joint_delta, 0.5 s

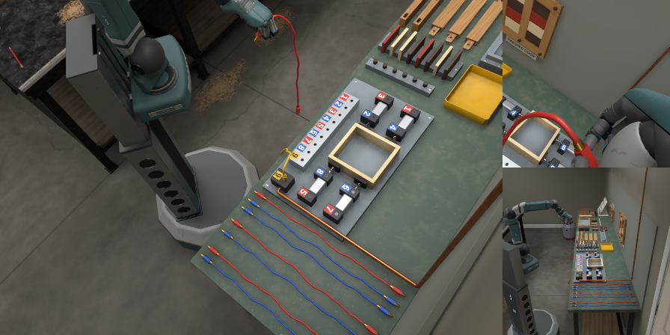R joints 38 -14 102 56 19, 409 -240 1359, 13 15 -98, 60 -80 -5, 2, tips 19 33 107, 19 54 108, 7 45 63. Torso joints 694. Base. Camera 326 -1014 2100, -3 50 -87, 96 -22 -16

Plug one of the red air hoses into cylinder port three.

R500500500500501498t503524485i506474477m500500500 B500500500
